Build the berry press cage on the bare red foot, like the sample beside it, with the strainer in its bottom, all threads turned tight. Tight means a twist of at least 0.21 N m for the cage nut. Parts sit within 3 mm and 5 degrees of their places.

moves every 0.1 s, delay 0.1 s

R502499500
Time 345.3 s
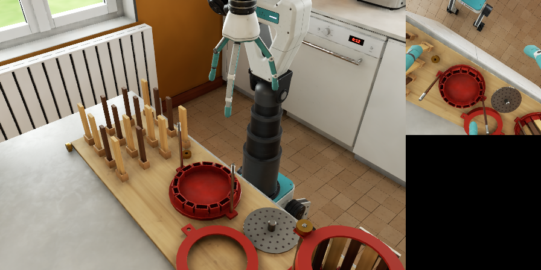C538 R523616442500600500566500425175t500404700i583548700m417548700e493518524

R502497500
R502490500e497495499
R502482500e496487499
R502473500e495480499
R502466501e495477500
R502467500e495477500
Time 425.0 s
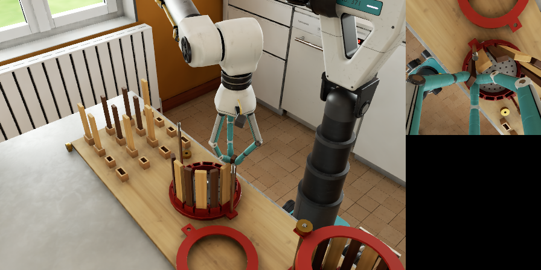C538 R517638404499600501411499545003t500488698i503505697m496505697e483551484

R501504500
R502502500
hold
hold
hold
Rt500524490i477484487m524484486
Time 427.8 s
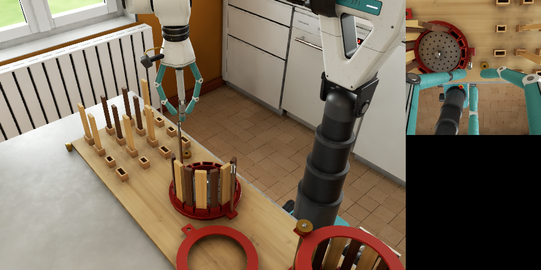C538 R485628438501600500493500600026t500480699i517510699m483510700e479548526

R457503547500550501500e509509547
R459510546500546500500e509511542
R462518542501542500500
R469522534501537500500
R478522524501531501500
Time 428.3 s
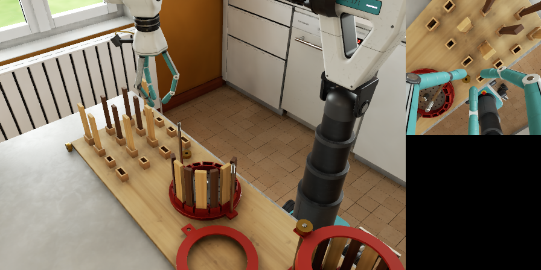C538 R468631457501600500558500581026t500480699i517510699m483510700e482552545

R489515514500520501500
R496508506
hold
hold
hold
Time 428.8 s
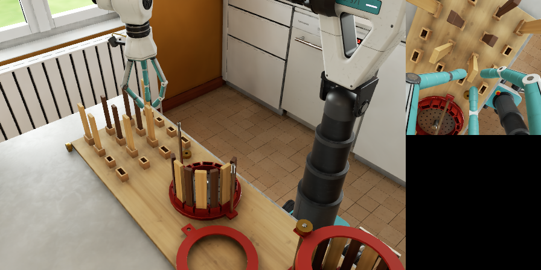C538 R462637464500600500579500562026t500480699i517510699m483510700e484555549

R502504500501499500500
R502509500501498500500
R502513500
R502514499500498500500t500502500i499499500m503498500
R502511500t500504500i497498500m505497500
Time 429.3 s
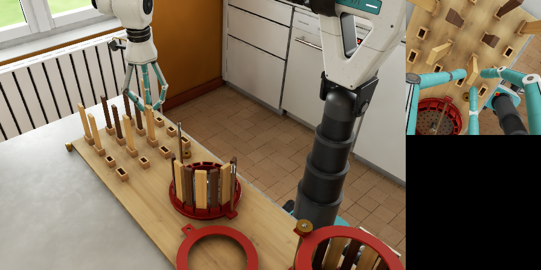C538 R462641464500600501578499563026t500481699i517510699m484510700e483556549

R502506500t500504500
R502502500t500504500i497498500m505497500
Rt500504500i497498500m505497500
Rt500504500i497498500
Rt500499500i497498500m500499499
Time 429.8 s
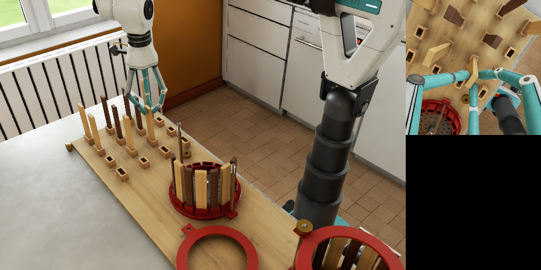C538 R462643464500600501577499564013t500486700i512507699m491506700e483557549

Rt500499500i496498500
Ri496497500
Rt500506498i495497498m506496498
R501497500t500517494i483489492m520489492
R502487500t500527489i472483484m531482484
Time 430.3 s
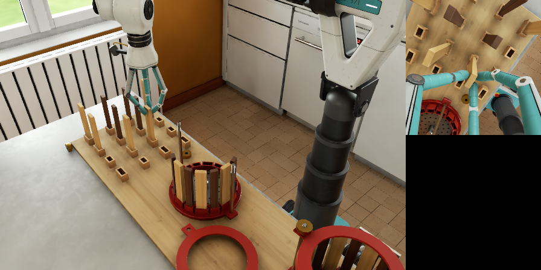C538 R462643464500600501577499564009t500486699i507505699m493505699e483557549

R502474499t500529487i471481483m529480483
R505461497t500529488i471480483m528479483e503487501
R510455493500501500500i471481483
R522462484500505500500m527478483
R534475474500509500500t500527489
